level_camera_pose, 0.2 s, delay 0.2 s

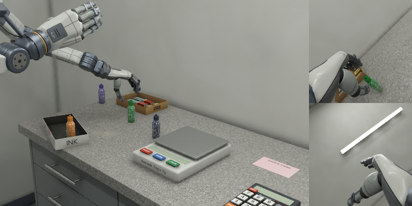R -208 110 1010, 9 -7 99, 90 -42 -11, 96, tips 15 -12 123, 21 106 124, 4 106 125, -13 107 122, -28 104 102. L -98 475 1485, 29 94 15, -84 33 -44, 58, tips 14 -10 124, 21 -83 125, 4 -83 125, -12 -84 122, -27 -86 109. Camera 595, 0 32 95, 100 -1 0
R448527502509493599590458489096t500500500i500500500m500500500r500500500l500500500 L475619621529594515416533456058t500500500i500500500m500500500r500500500l500500500

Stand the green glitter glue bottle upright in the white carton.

L477633622530594516417534455048t501495500i500506500m500506500r500507500l500507500
